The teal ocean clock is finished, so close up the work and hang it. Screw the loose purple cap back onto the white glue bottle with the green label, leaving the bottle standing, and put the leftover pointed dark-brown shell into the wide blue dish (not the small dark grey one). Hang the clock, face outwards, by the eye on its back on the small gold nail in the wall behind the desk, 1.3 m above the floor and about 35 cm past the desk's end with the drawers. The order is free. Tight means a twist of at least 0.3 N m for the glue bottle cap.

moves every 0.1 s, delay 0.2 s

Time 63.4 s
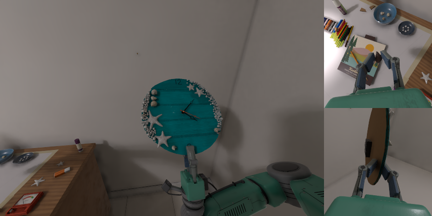C523 R522563317494412547511453412007e605587305 L303593315449576539561500579017e354498230 E493523

B563500500
B556500500
B548500500
B539500500
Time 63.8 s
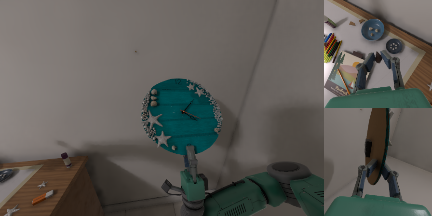C524 R522563317494412547511453412007e605587304 L303593314449577539561500579017e354498230 E493523

B528500500
B517500500
hold
hold
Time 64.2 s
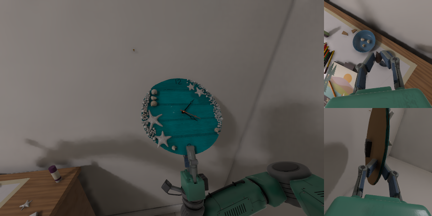C524 R522563317494412547511453412007e605587304 L303593314449577539561500579017e354498229 E493523

hold
hold
hold
L494503499500496498500
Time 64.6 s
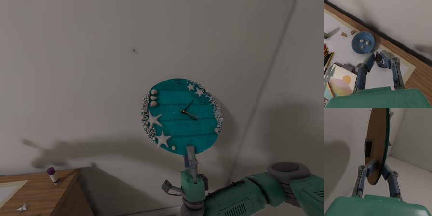C523 R522563317494412547511453412007e605587305 L303593314449576539561500579017e354498230 E493523

L485508499499490495500
L474515499498484492500
L467520500497479491500
L464523499497476491500
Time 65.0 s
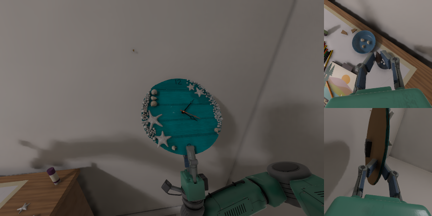C523 R522563317494412547511453412007e605587305 L300595314449578535556499583017e353500233 E493523

L464524498497475492500
L467526498497476493500
L473529498497478495500
L482531498498485497500
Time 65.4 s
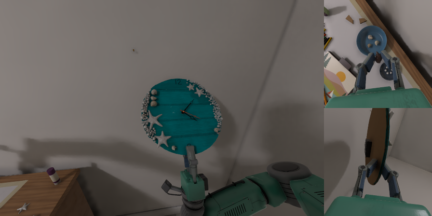C523 R522563317494412547511453413007e605587305 L287603315451586518530497595017e350514243 E493523

R501497499 L491530499
R496493499502500501500e496505499 L496526499
R490488500503500501500e492509498 L499520499
R481481502504500501500e483505504 L500514499
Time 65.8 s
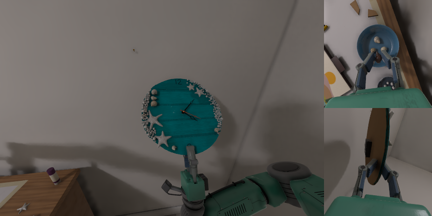C524 R522563317494412547511453413007e606587304 L277618314455589502504500600017e350531254 E493523

R473475504504500500500 L501508499500500501510
R468470504505500500500 L501503499500500500508
R467470504505500500500
R466470505506500501500
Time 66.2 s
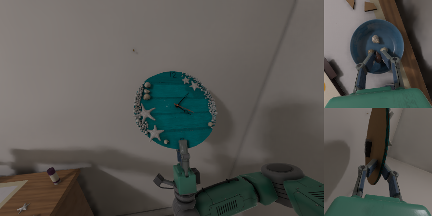C523 R514556318495410543511457411007e599589306 L276626314455589502504500600017e351536257 E493523

R466469505506500501500 L501497498
R467469504505500501500e466489510 L503489499
R468469504505500500500 L504480499
R469469504505501500500 L505467498
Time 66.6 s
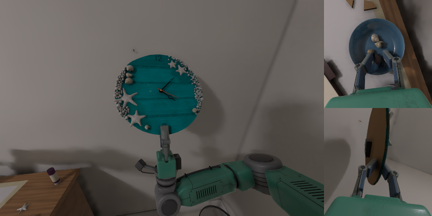C524 R502546320496407537511463408007e585584312 L276627314455589502504500600025e351537257 E493523

R469469505505501501500 L508457498
R469470507505500501500 L515449498
R471473511505500500500 L524448498
R477478517505500500500 L535453497e508459487
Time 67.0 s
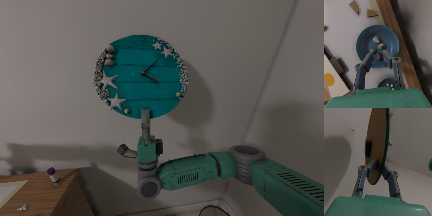C524 R486532323497405530510470405007e572578315 L277616314455589502504500600025e350528253 E493523

R484485521504500500500 L543460497
R492492522503500500500 L545467497
R498496520502500500500e491499499 L542473497
R500498515502500500500e494501499 L533480497499500500500
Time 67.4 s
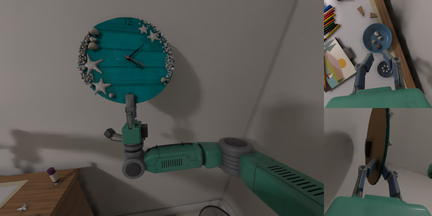C523 R477524328498403523511476403007e562571317 L288599314455589503504499600025e353510246 E493523

R500499510e494500499 L522487498
R500499504 L512494499
hold
hold
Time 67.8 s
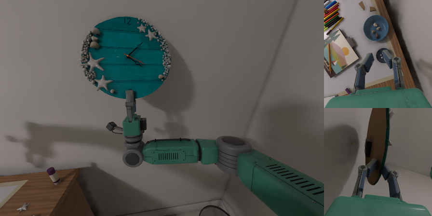C523 R474523337498402520511479403007e560570317 L303589313454589502505500600025e357499242 E493523

hold
hold
hold
hold
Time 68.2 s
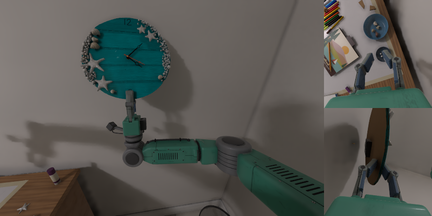C524 R474524337497402521511479403007e560570317 L304589313455589502505500600025e357499242 E493523

R502498499
R503497499
hold
hold
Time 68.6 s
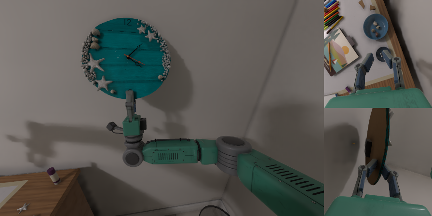C524 R474524337497402521511479403007e560570317 L304589313455589502505500600025e357499242 E493523

hold
R502497502
R503496506
R505495510
